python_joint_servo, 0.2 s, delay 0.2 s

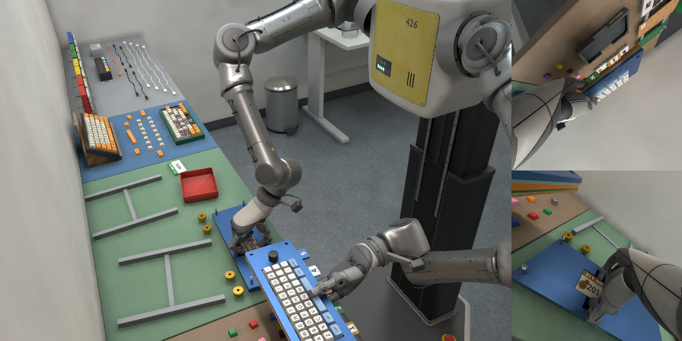R joints 85 15 -115 88 -140 60 -59, 556 23 13, 0 0 -100, 100 -3 0, 24, tips 15 22 122, 17 78 123, 7 47 77, -11 43 68. L joints 33 65 -97 112 -58 -77 -49, 531 310 184, 87 -2 50, -50 0 87, 32, tips 26 -87 117, 33 -131 124, 6 -139 131, -21 -131 126. Torso joints 849. Base. Camera 826 830 854, -29 -77 -57, -92 39 -7
right.servo_j([1.475, 0.258, -2.003, 1.531, -2.442, 1.051, -1.026])
right.gripper.move(0.024)
right.move_thumb(0.015, 0.022, 0.122)
right.move_index(0.017, 0.078, 0.123)
right.move_middle(0.007, 0.047, 0.077)
right.move_ring(-0.011, 0.043, 0.068)
left.servo_j([0.577, 1.133, -1.700, 1.951, -1.020, -1.341, -0.847])
left.gripper.move(0.032)
left.move_thumb(0.026, -0.087, 0.117)
left.move_index(0.033, -0.131, 0.124)
left.move_middle(0.006, -0.139, 0.131)
left.move_ring(-0.021, -0.131, 0.126)
torso.move(0.849)
base.move(0.000, 0.000, 0.000)

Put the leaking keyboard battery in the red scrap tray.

right.servo_j([1.485, 0.263, -2.000, 1.549, -2.443, 1.062, -1.018])
right.gripper.move(0.009)
right.move_thumb(0.015, 0.027, 0.122)
right.move_index(0.017, 0.073, 0.122)
right.move_middle(0.007, 0.047, 0.073)
right.move_ring(-0.011, 0.044, 0.064)
left.servo_j([0.576, 1.133, -1.699, 1.951, -1.026, -1.345, -0.844])
left.gripper.move(0.017)
left.move_thumb(0.031, -0.107, 0.096)
left.move_index(0.030, -0.108, 0.132)
left.move_ring(-0.018, -0.123, 0.130)
